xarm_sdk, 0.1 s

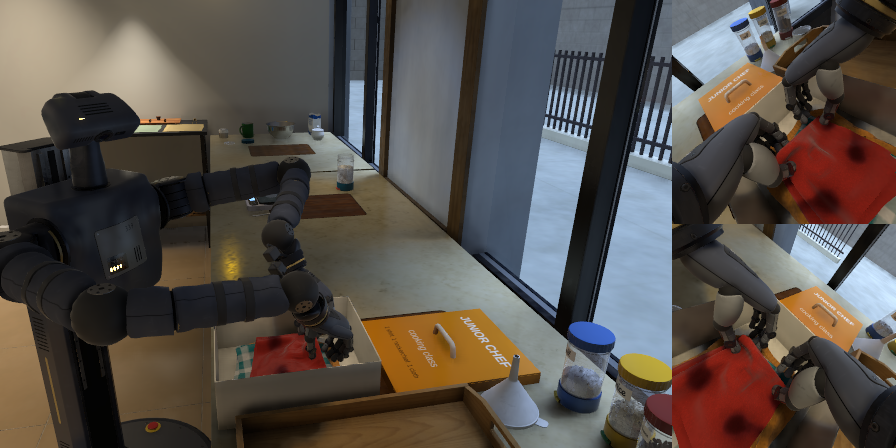R 608 32 84, -25 5 -97, 47 88 -7, 20, tips 15 30 125, 21 64 125, 4 64 125, -13 65 122, -27 66 109. L 552 92 83, 0 -30 -95, -97 -23 8, 20, tips 15 -29 124, 21 -64 125, 4 -64 125, -13 -65 121, -28 -66 110. Base. Camera 1010 -778 707, -39 85 -35, 91 42 1
right.set_servo_cartesian([607.5, 31.9, 84.4, -175.7, -13.9, 150.6])
right.set_gripper_position(174)
right.move_thumb(15.0, 29.8, 124.6)
right.move_index(20.9, 64.4, 125.2)
right.move_middle(4.2, 64.5, 125.3)
right.move_ring(-12.6, 64.7, 121.7)
right.move_little(-27.3, 66.5, 109.0)
left.set_servo_cartesian([551.7, 91.9, 82.9, 175.4, -16.7, -75.2])
left.set_gripper_position(174)
left.move_thumb(14.8, -29.5, 124.3)
left.move_index(21.1, -64.2, 125.3)
left.move_middle(4.1, -64.2, 125.1)
left.move_ring(-12.7, -64.6, 121.5)
left.move_little(-28.0, -66.5, 109.7)
base.move(0.0, 0.0, 0.0)

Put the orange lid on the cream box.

right.set_servo_cartesian([610.2, 33.2, 87.3, -175.7, -13.9, 150.6])
right.set_gripper_position(266)
right.move_thumb(15.0, 23.8, 124.6)
right.move_index(20.9, 70.4, 125.2)
right.move_middle(4.2, 70.5, 125.3)
right.move_ring(-12.6, 70.7, 121.7)
right.move_little(-27.3, 72.5, 109.0)
left.set_servo_cartesian([553.8, 94.4, 85.7, 175.4, -16.8, -75.1])
left.set_gripper_position(271)
left.move_thumb(15.0, -24.0, 124.2)
left.move_index(21.1, -69.8, 125.2)
left.move_middle(4.1, -69.5, 125.1)
left.move_ring(-12.7, -69.7, 121.4)
left.move_little(-27.0, -71.7, 109.7)
